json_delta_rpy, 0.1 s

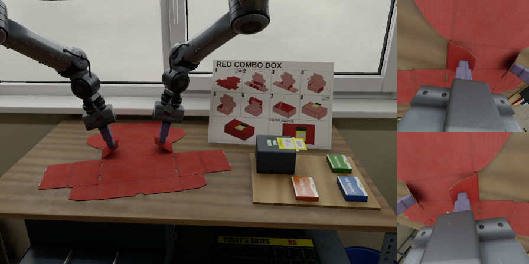R 482 -82 44, -1 25 -97, 1 -97 -25, 0. L 481 89 43, 0 -25 -97, 1 -97 25, 0. Base. Camera -638 -25 561, 90 -15 -41, -16 -99 -1

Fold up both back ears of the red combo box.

{"right": {"position": {"x": -0.4, "y": 2.6, "z": -6.5}, "rotation": {"roll": -0.9, "pitch": 0.2, "yaw": 0.0}}, "left": {"position": {"x": 0.6, "y": -3.0, "z": -5.3}, "rotation": {"roll": 1.0, "pitch": -0.1, "yaw": 0.0}}}
